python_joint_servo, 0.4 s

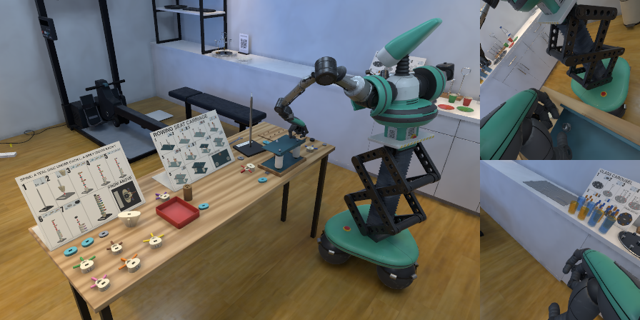R joints 114 78 -116 115 -134 63 -71, 547 -363 169, 27 22 -94, 64 -77 1, 34, tips 16 13 110, 15 80 110, 6 44 74, -10 40 66, -21 39 60. L joints 5 124 -39 107 -21 65 46, 288 429 135, 1 0 -100, 24 97 0, 12, tips 17 -28 106, 18 -67 107, 7 -43 74, -10 -40 66, -21 -39 59. Torso joints 213. Base. Camera -1009 1512 940, 76 -43 -49, -49 -87 1
right.servo_j([1.982, 1.367, -2.026, 2.015, -2.344, 1.097, -1.246])
right.gripper.move(0.034)
right.move_thumb(0.016, 0.013, 0.110)
right.move_index(0.015, 0.080, 0.110)
right.move_middle(0.006, 0.044, 0.074)
right.move_ring(-0.010, 0.040, 0.066)
right.move_little(-0.021, 0.039, 0.060)
left.servo_j([0.091, 2.159, -0.674, 1.875, -0.359, 1.132, 0.805])
left.gripper.move(0.012)
left.move_thumb(0.017, -0.028, 0.106)
left.move_index(0.018, -0.067, 0.107)
left.move_middle(0.007, -0.043, 0.074)
left.move_ring(-0.010, -0.040, 0.066)
left.move_little(-0.021, -0.039, 0.059)
torso.move(0.213)
base.move(0.000, 0.000, 0.000)

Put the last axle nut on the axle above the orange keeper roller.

right.move_middle(0.006, 0.044, 0.075)
right.move_ring(-0.010, 0.040, 0.065)
right.move_little(-0.021, 0.039, 0.059)
left.servo_j([0.182, 2.256, -0.690, 1.898, -0.308, 1.222, 0.820])
left.move_thumb(0.017, -0.028, 0.105)
